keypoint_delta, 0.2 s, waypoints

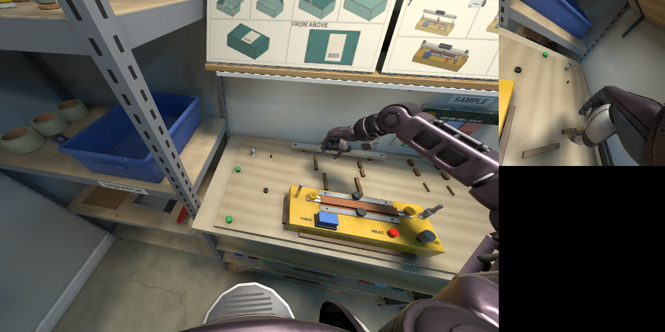R 267 389 399, 0 100 0, -65 0 76, 18, tips 12 18 104, 13 61 106, 5 37 63, -8 34 55, -18 33 50. Base. Camera 546, 0 75 66, 100 0 0

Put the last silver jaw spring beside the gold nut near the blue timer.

R464507519499499495499499506t500500500i500500500m500500500r500500500l500500500 B500500500
